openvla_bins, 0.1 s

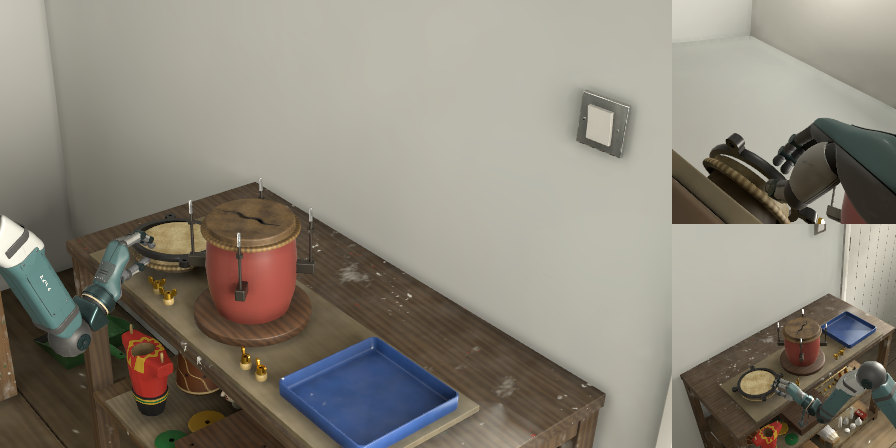R -375 53 1927, 52 -19 83, 12 -95 -29, 18, tips 16 27 123, 23 61 126, 6 60 125. Base. Camera 1029, 2 -88 -47

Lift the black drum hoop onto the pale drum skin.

127 130 128 126 127 129 49 128 128 128 128 128 128 128 128 128 128 128 128
